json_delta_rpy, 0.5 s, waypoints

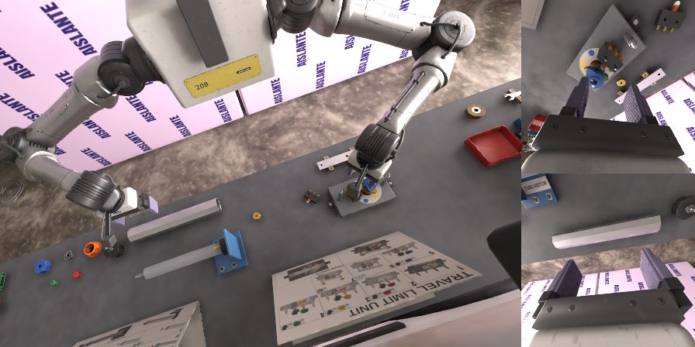R 316 -371 223, 0 0 -100, 0 -100 0, 94. L 409 287 147, 1 0 -100, -85 -53 -1, 57. Base. Camera 659 24 851, -46 -3 -89, 28 94 -18

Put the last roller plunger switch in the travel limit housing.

{"right": {"position": {"x": 0.0, "y": -0.2, "z": 0.1}}, "left": {"position": {"x": -29.6, "y": -107.5, "z": -22.0}, "rotation": {"roll": -0.1, "pitch": 0.3, "yaw": 1.5}, "grip": 0.63}, "base": {"forward": -0.1, "left": -0.2, "turn_left": 0.0}}
